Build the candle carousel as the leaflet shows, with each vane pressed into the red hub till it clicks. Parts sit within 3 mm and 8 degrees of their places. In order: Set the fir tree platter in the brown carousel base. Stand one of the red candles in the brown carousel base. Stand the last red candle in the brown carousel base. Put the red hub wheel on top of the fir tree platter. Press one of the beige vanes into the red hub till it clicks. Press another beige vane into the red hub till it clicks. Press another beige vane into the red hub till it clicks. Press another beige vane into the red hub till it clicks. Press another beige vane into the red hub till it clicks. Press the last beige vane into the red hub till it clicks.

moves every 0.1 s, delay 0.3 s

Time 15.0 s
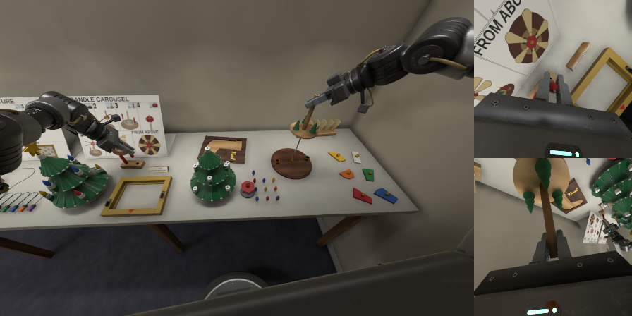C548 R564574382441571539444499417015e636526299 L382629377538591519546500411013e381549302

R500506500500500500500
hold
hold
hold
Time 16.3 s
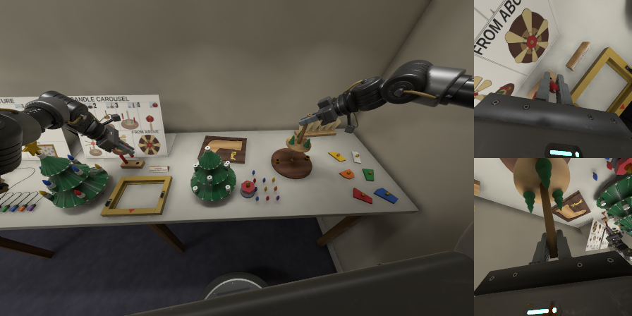C548 R564597382441571539444499417015e637535301 L382628377538591519546500411013e381549302

R500532499
R500525499
R500518499e496505505
R500513500
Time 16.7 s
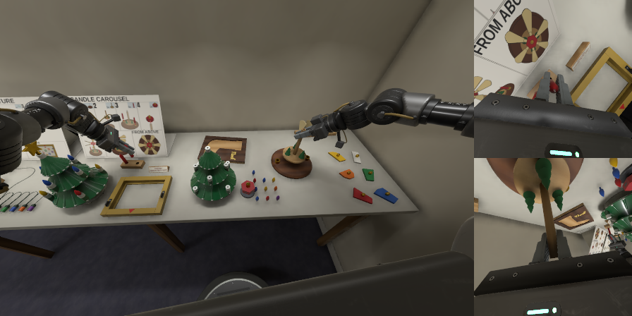C548 R564613382441571539444500417015e637543303 L382628377538591519546500411013e381549302

hold
R501502499500500500521
hold
hold
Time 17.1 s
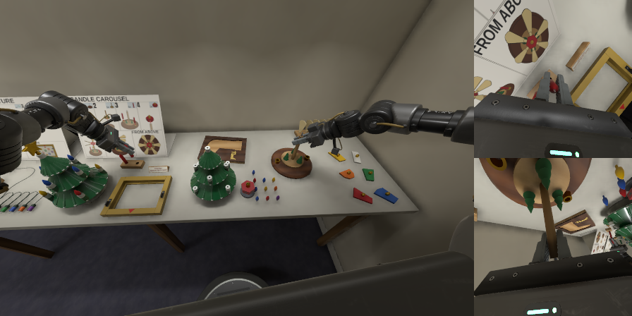C548 R564618382441570539444499417015e636544304 L382628377538591519546500411013e381549302

hold
hold
hold
R500500500
hold
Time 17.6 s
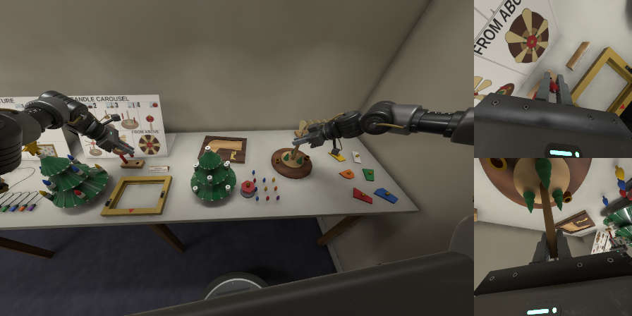C548 R564619382441570539444499417022e636545304 L382628377538591519546500411013e382549302

R501498499
R508490495
R515480490499501500490
R519471486498502498500e514493480
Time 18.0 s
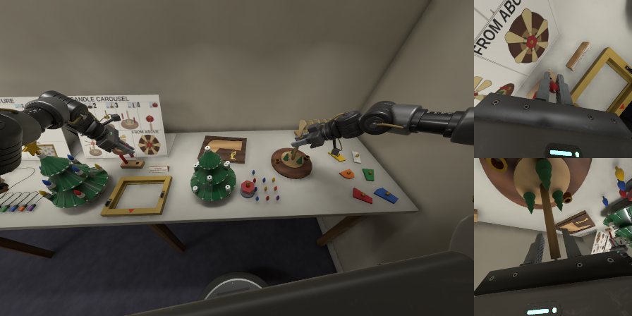C548 R565619381441570539444499417036e636544304 L382628377538591519546500411013e381549302

R519467486496504496500e512492482
R511469490494506493500e501482494
R503473496492509490500e491474506
R498476499490510488500e483472515
